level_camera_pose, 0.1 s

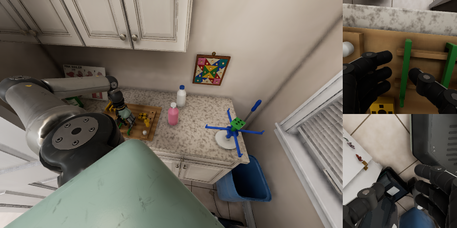R 239 1105 -304, -1 100 -1, -71 0 70, 40, tips 0 -30 145, 23 28 146, 0 28 146, -23 28 146. L -300 639 478, 5 99 -10, -99 6 15, 21, tips 0 21 145, 23 -19 146, 0 -18 146, -23 -19 146. Base. Head 45 48. Camera 1664, 0 74 67, 100 0 0
R560776174499600499429500570040t500500500i500500500m500500500r500500500 L425660369505599490401506515021t500500500i500500500m500500500r500500500 B500500500 E500500

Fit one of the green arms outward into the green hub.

L423662370505599490401506514021
